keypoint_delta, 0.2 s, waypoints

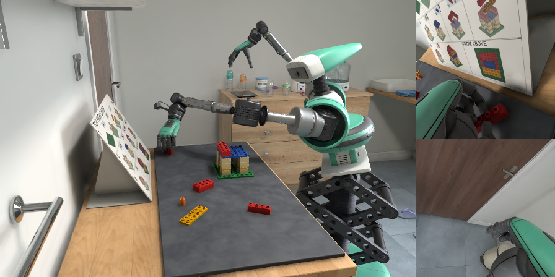R 174 203 1801, 0 100 1, -94 0 33, 96, tips 15 -12 123, 21 106 124, 4 106 125, -13 107 122, -28 104 102. L -177 492 1269, 0 100 0, 40 0 92, 3, tips 18 -33 106, 20 -59 108, 7 -44 70, -9 -40 61, -21 -39 56. Base. Camera 513, 0 32 95, 100 1 0

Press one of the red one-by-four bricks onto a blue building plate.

R500500500t500500500 L506486503498499495499499505t502483491i502518489m500500497r499500497l500500498 B500500500
